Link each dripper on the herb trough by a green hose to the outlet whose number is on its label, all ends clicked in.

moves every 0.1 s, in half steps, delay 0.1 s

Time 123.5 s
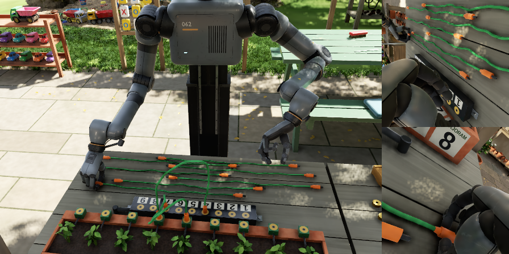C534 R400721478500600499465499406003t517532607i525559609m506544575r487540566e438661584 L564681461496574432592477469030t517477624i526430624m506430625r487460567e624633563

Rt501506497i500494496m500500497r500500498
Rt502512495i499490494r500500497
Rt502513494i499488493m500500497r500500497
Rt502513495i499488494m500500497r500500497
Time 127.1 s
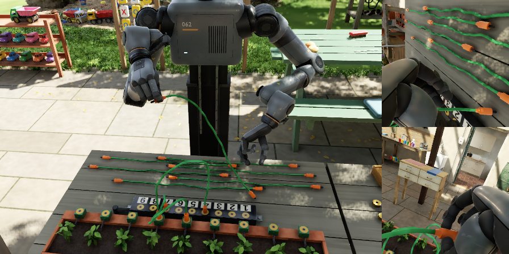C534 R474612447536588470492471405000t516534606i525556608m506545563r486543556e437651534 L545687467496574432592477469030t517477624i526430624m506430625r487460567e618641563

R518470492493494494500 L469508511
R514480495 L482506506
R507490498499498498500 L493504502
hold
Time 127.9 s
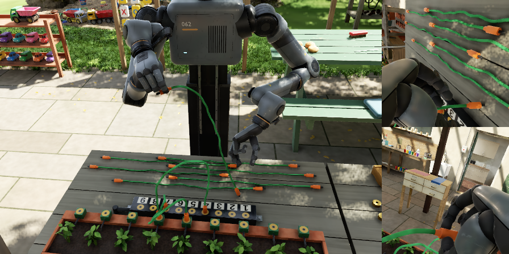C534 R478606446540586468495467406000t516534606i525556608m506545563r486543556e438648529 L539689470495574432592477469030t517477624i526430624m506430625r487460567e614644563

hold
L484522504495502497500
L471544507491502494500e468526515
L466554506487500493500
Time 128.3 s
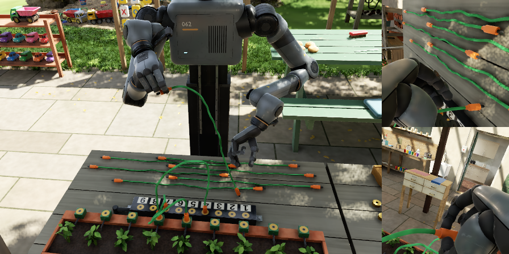C534 R478606446540586468495467406000t516534606i525556608m506545563r486543556e438648529 L538692470496572431591475468030t517477624i526430624m506430625r487460567e613645563

L467556500485500492500
L476554488485502492500
L485548476489502493500
L493538469493500496500
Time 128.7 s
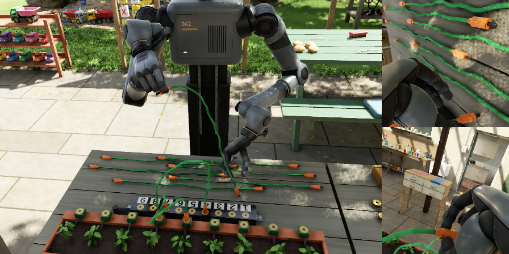C534 R477606446540586468495467406000t516534606i525556608m506545563r486543556e438648529 L532703468499565424590467471030t517477624i526430624m506430625r487460567e605651566

L497530468495500497500
L499518477
L499510485498500500500
hold
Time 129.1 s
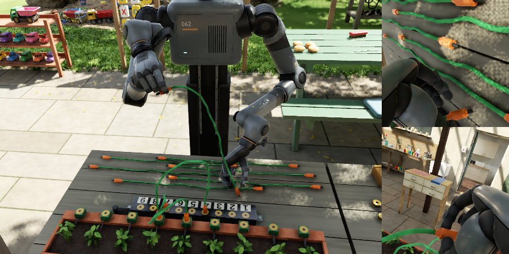C534 R478606445540586468495467406000t516534606i525556608m506545563r486543556e438648529 L531708462501563422589464472030t517477624i526430624m506430625r487460567e602653561

Rt506513494i499487492
hold
hold
hold
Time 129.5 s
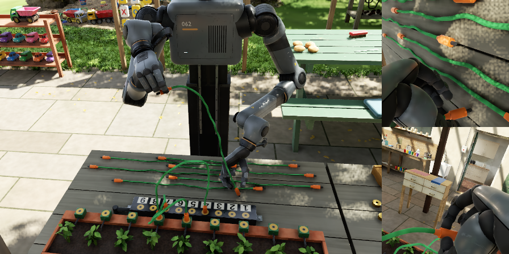C534 R478606446540586468495467406000t517534606i525556608m506545563r486543556e438648529 L531709462501562422589464472030t517477624i526430624m506430625r487460567e601653561

hold
hold
hold
hold
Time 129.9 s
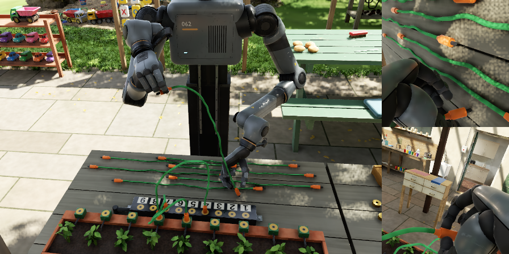C534 R478606446540586468495467406000t517534606i525556608m506545563r486543556e438648529 L531709462501562422589464472030t517477624i526430624m506430625r487460567e601653561

L500504490502500500500
L500508482505500503500t500497500i500502500m500503500
L500506482505500503500t500495500i500504500m500505500
L501504486t500495500m500505500
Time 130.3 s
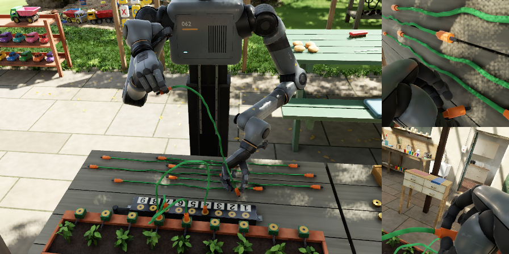C534 R478606446540586468495467406000t517534606i525556608m506545563r486543556e438648529 L531710460500564423589466471028t517475624i526431624m506431625r487460567e602653558

L499502494502500500500t500496500i500504500m500505500
Lt500496500i500504500m500505500
Lt500496500i500504500m500505500
Lt500496500i500504500m500505500
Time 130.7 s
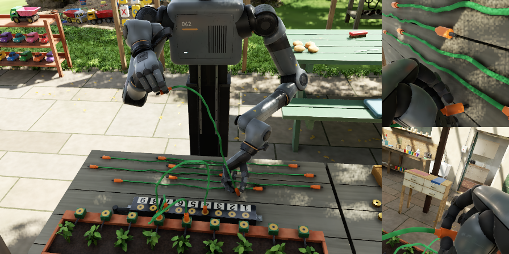C534 R478606446540586468495467406000t517534606i525556608m506545563r486543556e438648529 L531710458500565424589466471016t517470624i525436624m506438625r487460567e602653556

Lt500496500i500504500m500505500
Lt500496500i500504500m500505500
Lt500501500m500505500
Lt500501500i500499500m500506500
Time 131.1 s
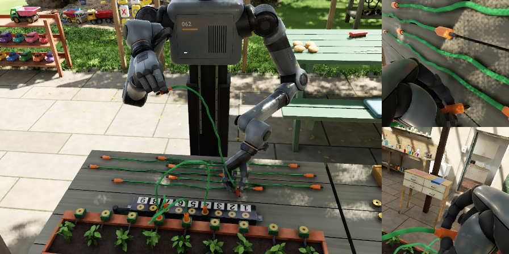C534 R478606446540586468495467406000t517534606i525556608m506545563r486543556e438648529 L531710458500565424589466471009t517467624i525439625m506443625r487460567e602653556

Lt500494498i500503499m500503498r500500499
Lt501483495i499507498m500506496r500500497
Lt502479493i499509497m500507495
Li499509497r500500497
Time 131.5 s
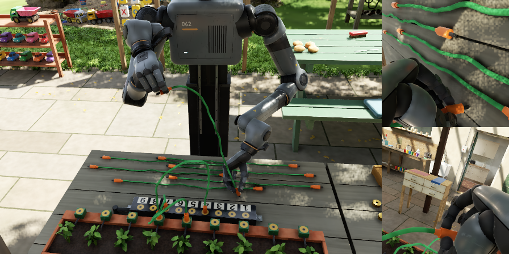C534 R478606446540586468495467406000t517534606i525556608m506545563r486543556e438648529 L531710458500565424589466471005t517465623i525441625m506446624r487460565e602653556

Lr500500497
R500502500 L500498500t502481493r500500497
R488532507501500496500 L500484500498500500500i499510496m500508496r500500497e499502506
R471570518505500495500 L500464498496500501500t503480493r500500497e501500511
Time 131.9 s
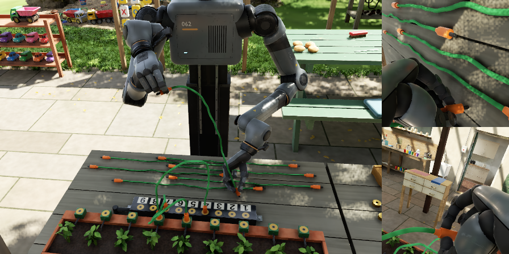C534 R478607446540586468495467406000t517534606i525556608m506545563r486543556e438648529 L531710458500565424589466471004t516464623i525441625m506446624r487460562e602653556

R458596527506500491500 L497442495494500501500
R454608530506500491500 L497426489492498500500t503479492i499511496r500499497
R455614532509500490500 L497410479492498500500t503479492m500509496
R455614530511502490500 L497398472492498500500r500499498e504496474
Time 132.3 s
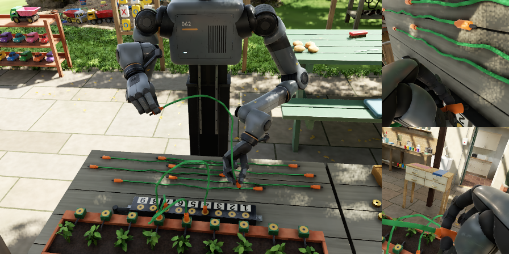C534 R469628451545585472493472404000t517534606i525556608m506545563r486543556e437657547 L531697457500561421590465473004t516464623i525440624m506446624r487459558e603653557

R456614528510502492500 L494390468492498500500t503478491i499512496m500509495r500499499e500498465
R456614528508500492500 L487388468494498501500t503477491m500509495r500499499e496498456
R464614528508500492500 L476390471494498499500i499513496r500499499e489498446
R474616529508500492500 L463394476492498500500t503476491m500510495e477500441
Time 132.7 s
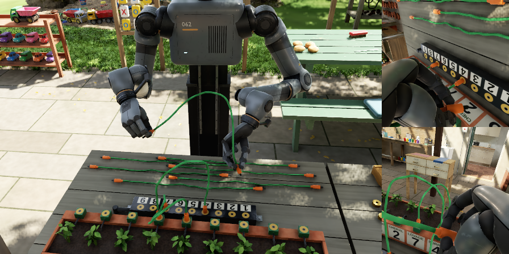C534 R460652458551583477490479403000t517534606i525556608m506545563r486543556e438661568 L529673450501557418590464476004t516464623i525440625m506447624r486458557e603652550

R493618527508502492500 L451396480492498500500t503476490e467502434
R510618527509502490500e500494558 L442400484492498500500t504475490i499514495e457500425
R522618526509500490500e490490549 L435400486492498500500t504474489m500511494e450494420
R524620527508500492500 L433402486494498501500e444488418
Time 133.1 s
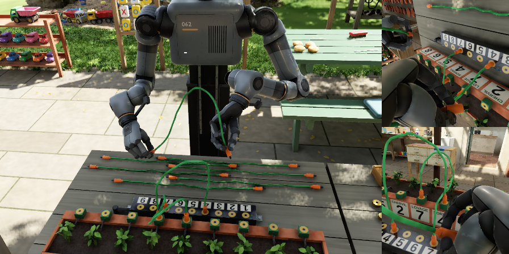C534 R460677464557580482488486402000t517534606i525556608m506545563r486543556e440661583 L518651446502552414590462480004t516464623i525440625m506447624r486457557e597652536

R527616525508500492500 L435408486494498501500e443482420
R527612523508500492500 L443418488494500501500e447480429
R522600518508502492500 L459436492496500501500
R516586512508502492500 L473458493496500501500
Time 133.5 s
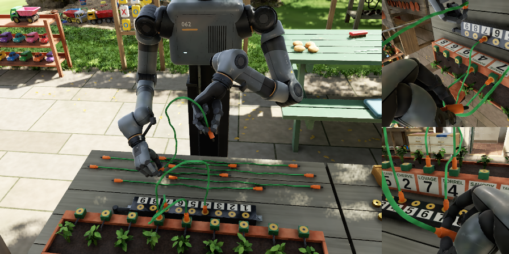C534 R466702469562577487488493401000t517534606i525556608m506545563r486543556e442660588 L506632443503548412590461482003t516464623i525440625m506447624r486457557e585648519

R507568506508500492500 L486478497
R501552502506500491500t504512495i499489494
R500534500503500495500t502505498i500495498
R500520500503500497500t500499500i500499500
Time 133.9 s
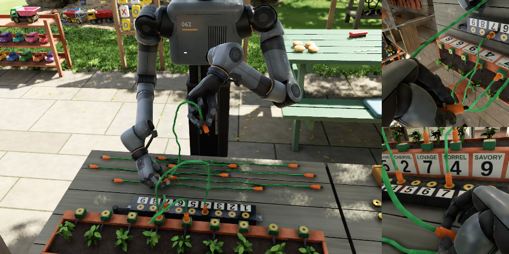C534 R467716471567574490487499401001t517534607i525557608m506545563r486543556e441661586 L503628442503546412591461483003t516464623i525440625m506447624r486457557e582646514

R500508500i500501500
Rt500499499i500502499
R491496502t500499499i500502499
R483488504t500496500i500505500m500500501
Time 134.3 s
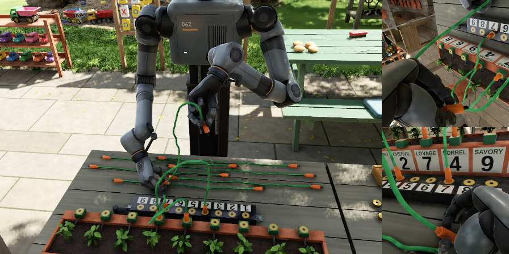C534 R467717471568573491487500401004t517531607i525559608m506545563r486543556e441661585 L503628442503546411591461483003t516464623i525440625m506447624r486457557e582646515

R466474504t500489502i501512500m500499505r500498504
R451462506t500490501i501512501m500500506r500499505
R445450515t500495500i501507500m500500506r500499505
R442440527t500499500m500500506r500499505
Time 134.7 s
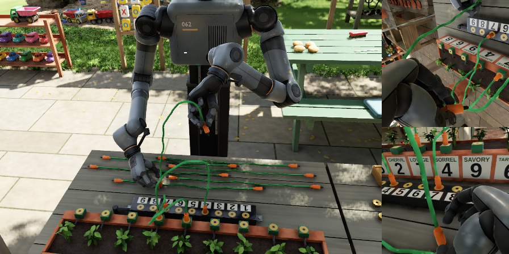C534 R459711472567573491487500401019t517521608i526570609m506545568r487542560e437660587 L503628442503546411591461483003t516464623i525440625m506447624r486457557e582646515

R450430543m500499505r500499505
R461424558m500499504r500499504
R473422568
R481426567i500500501m500500501e496468567
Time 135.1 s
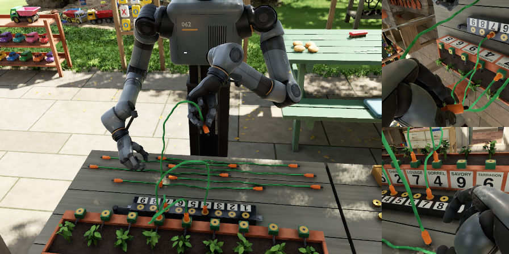C534 R449696482567574491487500401019t517521608i526571608m506544574r487541566e430655597 L503628442503546411591461483003t516464623i525440625m506447624r486457557e582646515

R487442552
R491462535
R496482517
R499494506
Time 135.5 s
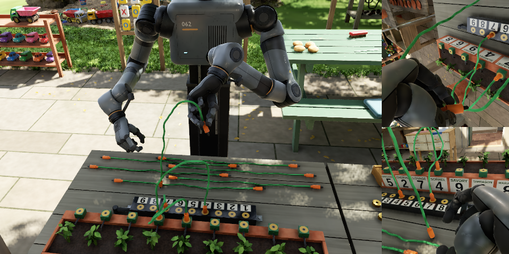C534 R446685492567573491487500401019t517521608i526571609m506544575r487540566e430649608 L503628442503546411591461483003t516464623i525440625m506447624r486457557e582646515

hold
hold
hold
hold
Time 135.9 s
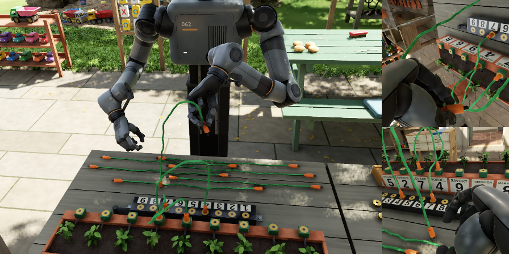C534 R446685492568573491487500401019t517521608i526571609m506544575r487540566e430648609 L503628442503546411591461483003t516464623i525440625m506447624r486457557e582646515

Rt500499502i500503503m500500502
Rt500492510i501512512m500503518
Rt500479515i502525515m500518538
Rt500471512i502526510m500551545
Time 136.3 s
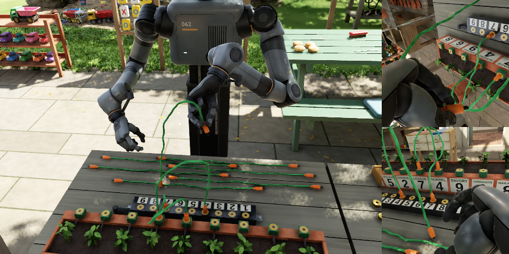C534 R446685492568573491487500401028t517517614i527580619m506544586r487540566e430648609 L503628442503546411591461483003t516464623i525440625m506447624r486457557e582646515

Rt500475504i502520502m500555531
Rm500544510
Ri500504499m500521500
Rt500498499
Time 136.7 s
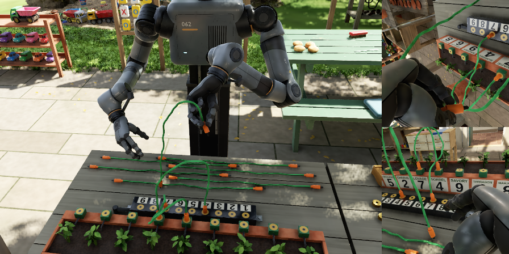C534 R446685492568573491487500401096t517489622i529605624m506602625r487540566e430648609 L503628442503546411591461483003t516464623i525440625m506447624r486457557e582646515

Rt500499500
Rt500499500
R502500500494492507500t500512502i499495501m500495500
R506500499485476521500t500515502i499489501m500489500
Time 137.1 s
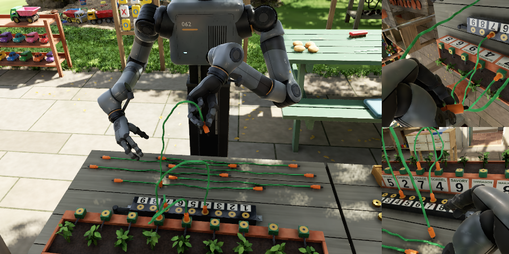C534 R446685492567573491487500401096t517487622i529605624m506607625r487540566e430648609 L503628442503546411591461483003t516464623i525440625m506447624r486457557e582646515

R509500496476462531500t500511501i499489501m500489500
R509500496471456536500t500509500i499489500m500489500
R511500497468452537500t500511500i499489500m500489500
R513500499468452539500t500512500i499489500m500489500
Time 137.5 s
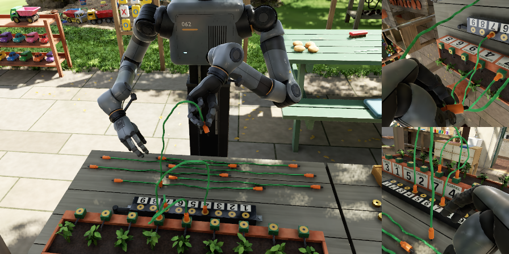C534 R447685492551586493517482403072t517503624i528591625m506593625r487540566e423646607 L503628442503546411591461483003t516464623i525440625m506447624r486457557e582646515

R513502499468452539500t500513500i499489500m500488500
R515502499468452539500t500510500i499489500m500488500
R513502499468452539500t500509500i499488500m500488500e471486485
R512504501470452538500t500500499i500498499m500498499
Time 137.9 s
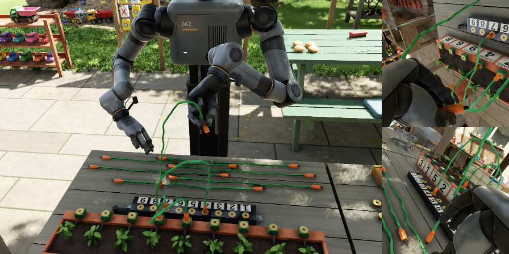C534 R449686491528595485556471423043t517518624i526576625m506578625r487540566e415643604 L503628442503546411591461483003t516464623i525440625m506447624r486457557e582646515

R512504501470452538500t501509498i500495499m500495498r500500499
R512502501468452539500t500502500m500496500r500500501
R510504502468452539500t500503500i500497500
R510506502468454539500t500501500i500499500m500499500r500500501
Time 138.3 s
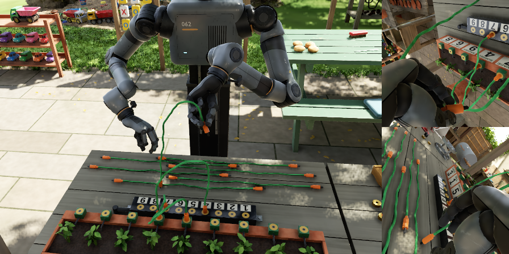C534 R451687491509595468586477455031t517523623i526570624m506572624r487540567e408639601 L503628442503546411591461483003t516464623i525440625m506447624r486457557e582646515

R510504500468454539500t501513497i500494499m500495498r500500497
R510504500470452540500t500502500i500499500m500498500r500500499
R510506500472454536500t500508499i500496500m500494499r500500498e479484485
R513506499473458533500t499493502i500503501m500502501r500500502
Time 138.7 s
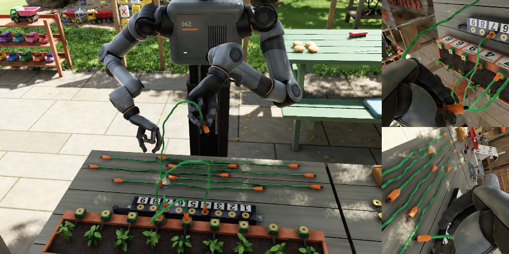C534 R453688490497585448600498491022t518529622i525567624m506568624r487540565e402634598 L503628442503546411591461483003t516464623i525440625m506447624r486457557e582646515

R516504492477466527500
R520502484485478519500
R522502477491488510500
R523502475
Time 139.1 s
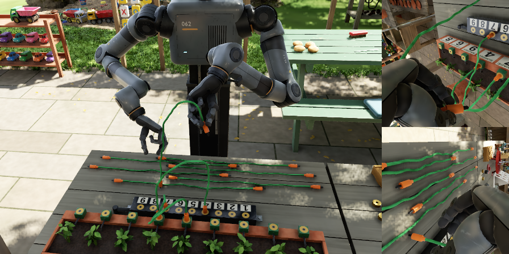C534 R456688488495576435598516512029t517524624i526570625m506570624r487540567e400634594 L503628442503546411591461483003t516464623i525440625m506447624r486457557e582646515

R520500478
R514498483500500500500
R509498490
hold
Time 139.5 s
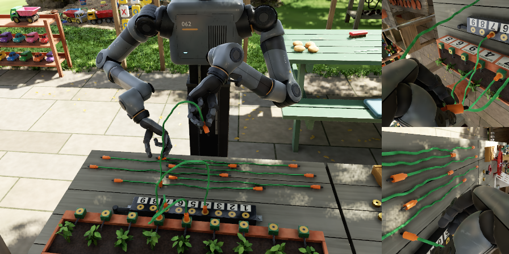C534 R460688483496575434598517513029t517524624i526570625m506570624r487540567e402638588 L503628442503546411591461483003t516464623i525440625m506447624r486457557e582646515

R502500500
hold
hold
R504526493500500498500
R506554485499500496500
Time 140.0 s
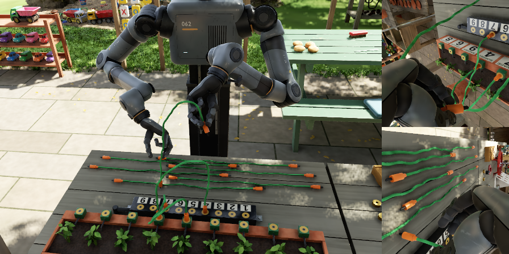C534 R461689483496575434598517513029t517524624i526570625m506570624r487540567e402638588 L503628442503546411591461483003t516464623i525440625m506447624r486457557e582646515

R507568479497502495500e524528487
R508566475497502495500e525530483
R508558475499500496500e520524478
R506546477499500496500
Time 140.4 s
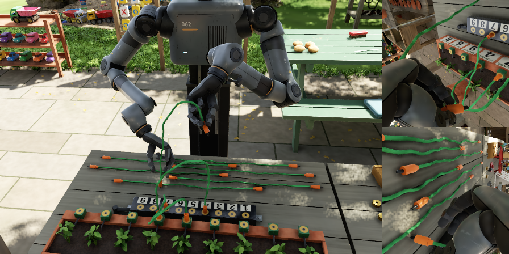C534 R463703478498575433598514512029t517524624i526570625m506570624r487540567e406643585 L503628442503546411591461483003t516464623i525440625m506447624r486457557e582646515

R502530482
R501516488
R499506494
hold
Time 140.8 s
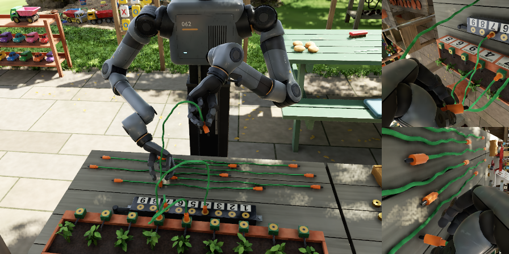C534 R463709475499574433599512512029t517524624i526570625m506570624r487540567e408646581 L503628442503546411591461483003t516464623i525440625m506447624r486457557e582646515

hold
hold
R499506494498500500500
R499510487496500499500t500505500i500497500m500498500
R499510487497500497500t500507500i500495500m500495500
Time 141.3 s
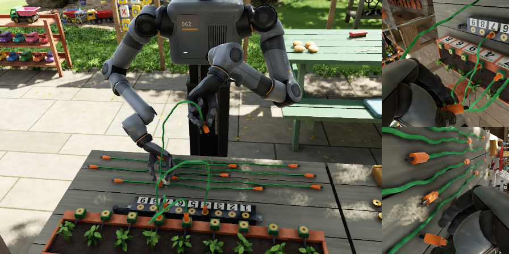C534 R463709474499574433599512512029t517524624i526570625m506570624r487540567e408646580 L503628442503546411591461483003t516464623i525440625m506447624r486457557e582646515

R500506492i500495500
R499504498498500500500t500506500i500495500m500495500
R500502500t500505500i500495500m500495500
Rt500505500i500495500m500495500
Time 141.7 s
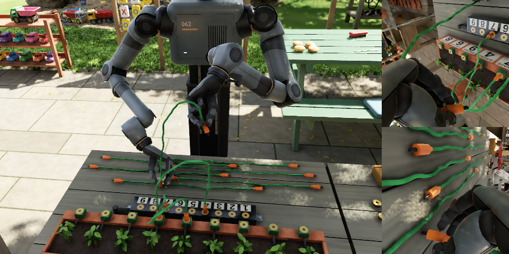C534 R463711472500573431599511512017t517531624i525564625m506565624r487540567e408646579 L503628442503546411591461483003t516464623i525440625m506447624r486457557e582646515

Rt500505500i499495500m500495500
Rt500501500i500498500m500495500
Ri500500499m500495500
Rm500495500
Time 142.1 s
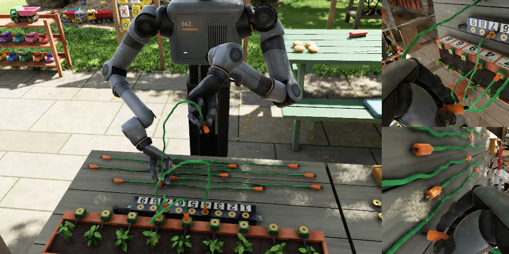C534 R463711472500572431599511512009t516534624i525561625m506559625r487540567e409647579 L503628442503546411591461483003t516464623i525440625m506447624r486457557e582646515

Rt501504499i500498500m500500499
Rt501514496i499493499m500497498r500500498
Rt502523492i499488497m500492496r500500497
Rt503527488i499485494m500488494
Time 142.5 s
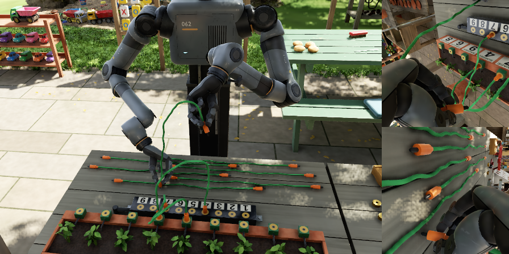C534 R463711472500572431599511512007t517535624i525560625m506557624r487540567e409647579 L503628442503546411591461483003t516464623i525440625m506447624r486457557e582646515

Rt503520493i499489496m500491496r500500497
Rt503519493r500500497
Rr500500497
Rr500500497
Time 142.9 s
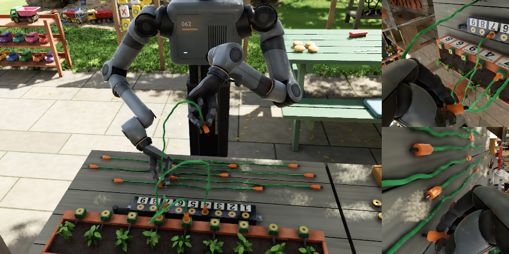C534 R463711472500572431599511512005t516537623i525559625m506556624r487541563e409647579 L503628442503546411591461483003t516464623i525440625m506447624r486457557e582646515

hold
Rr500500497
R500488500 L511506497504500501500
R502468500500500498500 L533516490507502506500
R511456497499502494500r500501498 L553526486510504509500
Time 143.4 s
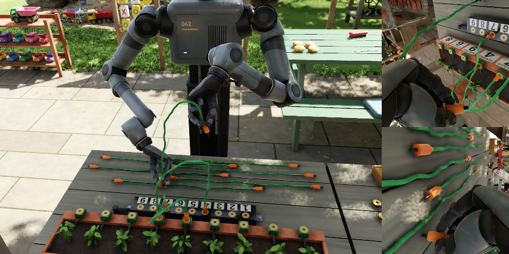C534 R463710472500572431599511512005t516537623i525559625m506556624r487541559e408646579 L504629442503547412591462483003t516464623i525440625m506447624r486457557e582646515

R530454489499502494500 L564532483512506511500
R555462478499502494500 L566534481512506511500e536510538
R578472470499502494500r500502499e548540471 L567534479512504511500e530508536
R592480463499502494500e563546462 L565534479512504511500e529504532
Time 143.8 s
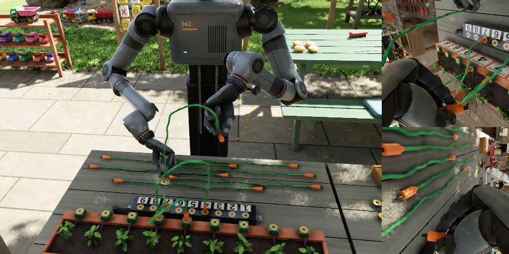C534 R469701470502572431599507511005t516537623i525559625m506556624r487542557e410648577 L516635439496554416592470476003t516464623i525440625m506447624r486457557e590648522

R603484459499502494500e569542455 L565534479512504511500e528500528
R607486458498502493500e572538450 L564534481512504509500e525500523
R609486459498502493500t503521492i499488496m500491496e576532449 L564534481512506509500
R607488458499502494500t504524490i499487495m500489495e578526449 L564536481512506511500
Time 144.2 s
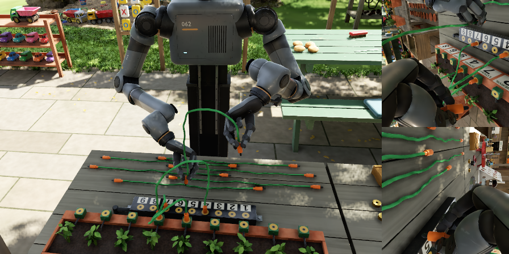C534 R490697461505572430600502509005t516537623i525559625m506556624r486543556e424657568 L529643434489561421594479471003t516464623i525440625m506447624r486457556e596649528

R607486458499502494500t504526489i499485495m500488494e579518447 L564534481512504511500
R599488458499502494500e573510448 L564534481512504509500
R585494455498502493500e551498443 L565534479512504509500
R563502452498500493500t504526489i499485494e521486433 L564534481512506511500
